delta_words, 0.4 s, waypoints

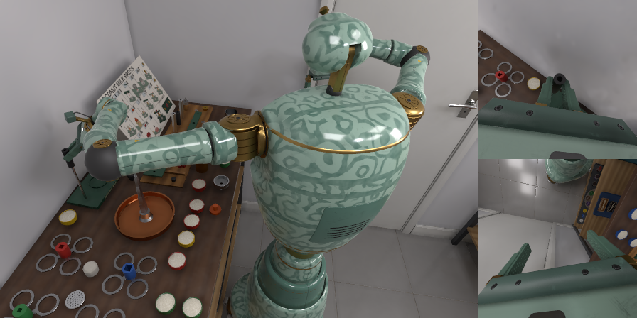R 345 609 1077, 0 100 0, -96 0 -28, 110. L -511 665 736, -73 64 -23, -31 -1 95, 19. Base. Camera 892, 3 67 74, 100 -4 0

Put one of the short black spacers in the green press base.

R right 0 L right 2 down 102 tipaway 0 close 19 B500500500
